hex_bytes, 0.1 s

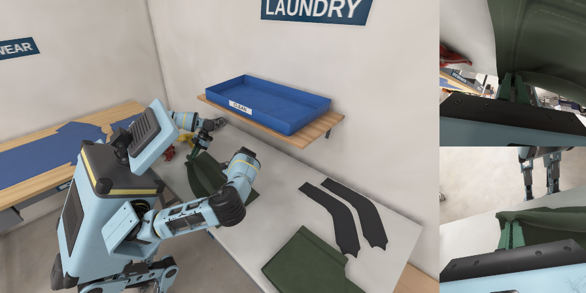R -31 749 641, -53 75 -38, -60 -2 80, 3. L -204 787 985, -52 76 -39, 60 0 -80, 9. Base. Camera 860, -3 59 80, 100 6 0

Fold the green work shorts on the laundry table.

82081074C805731800F437F68027AD8098A97F9F39800800800
